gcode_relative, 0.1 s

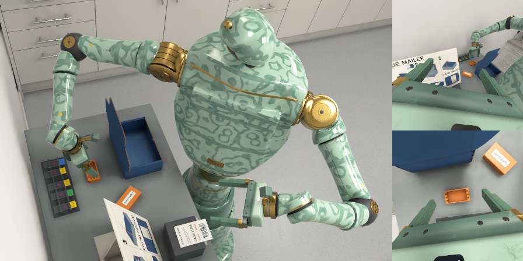R 240 -423 99, -26 30 -92, 73 69 2, 110. L 395 43 416, 9 -93 -35, -99 -7 -7, 110. Base. Camera 968 3 1435, -60 -7 -80, -30 94 15

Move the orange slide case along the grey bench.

T1 G91 G1 X-0.5 Y-0.1 Z-12.7 A0.3 B0.6 C-0.6 S110.0
